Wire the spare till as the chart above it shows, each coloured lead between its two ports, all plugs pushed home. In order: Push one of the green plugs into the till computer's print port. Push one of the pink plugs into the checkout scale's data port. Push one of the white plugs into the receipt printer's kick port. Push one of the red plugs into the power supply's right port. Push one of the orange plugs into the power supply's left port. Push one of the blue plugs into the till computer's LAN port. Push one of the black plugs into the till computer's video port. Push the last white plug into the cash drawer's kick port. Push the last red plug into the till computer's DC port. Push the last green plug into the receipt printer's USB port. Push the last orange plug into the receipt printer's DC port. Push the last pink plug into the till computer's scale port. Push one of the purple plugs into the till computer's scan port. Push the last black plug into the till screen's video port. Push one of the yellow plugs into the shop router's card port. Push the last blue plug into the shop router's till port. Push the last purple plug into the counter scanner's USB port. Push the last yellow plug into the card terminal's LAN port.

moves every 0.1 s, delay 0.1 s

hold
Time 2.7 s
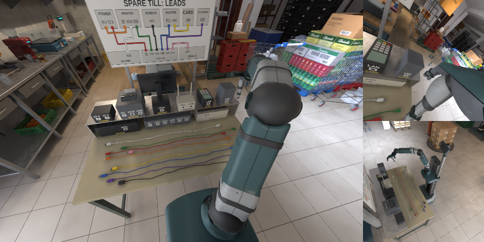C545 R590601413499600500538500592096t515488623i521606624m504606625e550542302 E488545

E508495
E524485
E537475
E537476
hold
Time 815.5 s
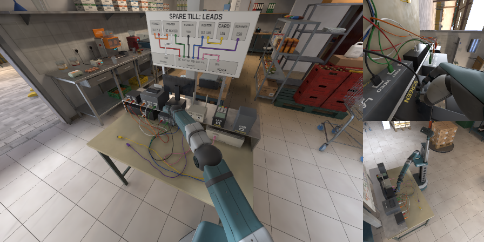C542 R482643436530565570410495544002t517534624i517565626m506537571e524597307 E532542

Rt500496500i500506500
R501500500t500490500i500508500m500501501
Rt499489500i499505499m500504503
Rt499492500i499502499
Rt499498500m500504503
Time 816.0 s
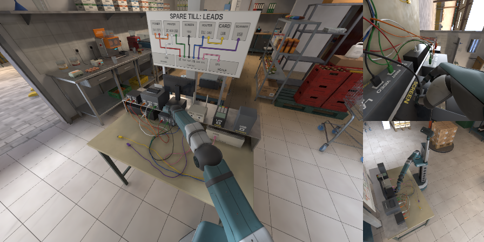C542 R482644436530565570410495544017t516524624i517573626m506540571e524597307 E532542

Ri499499500
R500499500
R500496497
R499494493
R498490489
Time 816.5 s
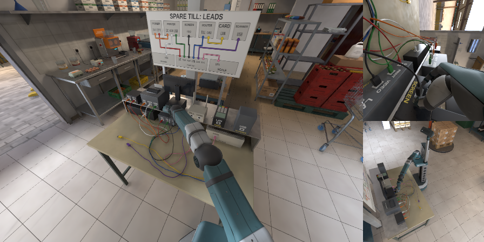C542 R482643436530565570410495544021t516522624i515572625m506543574e524596306 E532542

R497488486500499500500
R496485483
R496483481500499501500
R496484483
R497487486
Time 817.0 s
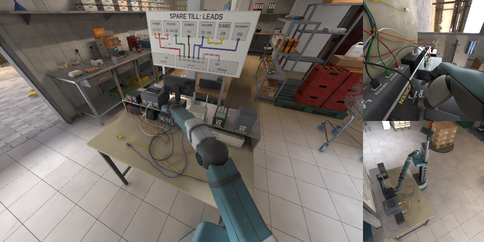C542 R480636428528565570409494542021t516522624i515572625m506543574e524582301 E532542

R499493492499500500500
hold
hold
hold
hold
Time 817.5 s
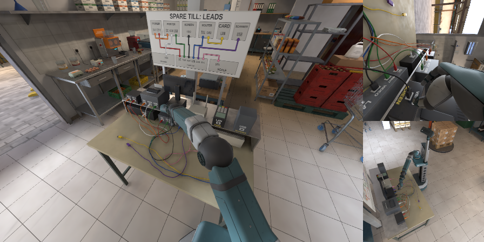C542 R479633424527566570409494541021t516522624i515572625m506543574e525576298 E532542

R495498488500499500500t500503500i500497500
R490497475500497500500t500507499i501492499m500500499
R487495462499497501500t500502500i500497500m501500500
R489497456498498503500t500510498i501489497m500500499
R501501457495502507500t499498500i499501500m500500501
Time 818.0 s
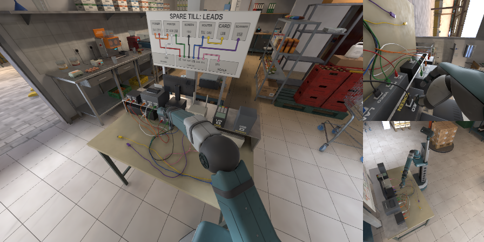C542 R475632413524566571408493538014t516526624i516567625m506543573e525568292 E532542

R513505461492507510500t499498501i499502501
R522507468491510512500
R525508475491511512500t500498501
R527509480492512512500i500501500
R528509482492512512500
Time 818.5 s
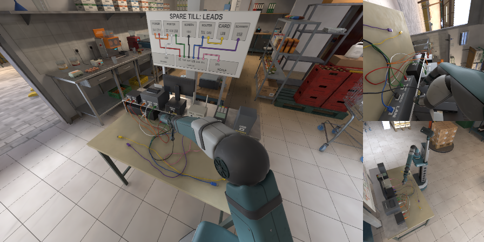C542 R483635395519579558417481553016t515525624i515568626m506543574e529555281 E532542

R529508483492513512500
R529509484492513511500
R529509484493513511500
R529509484493513511500
R530509484493513511500
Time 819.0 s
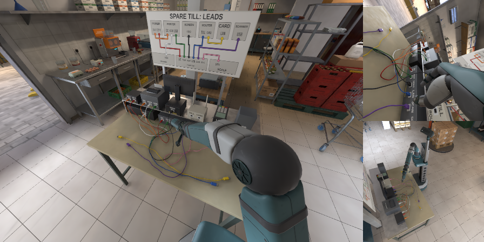C542 R498640385512589544437473573016t515525624i515569626m506543574e536549275 E532542

R530510484494513511500
R530509483494513511500
R529510483494514511500
R530509483494514511500
R530510483494514511500
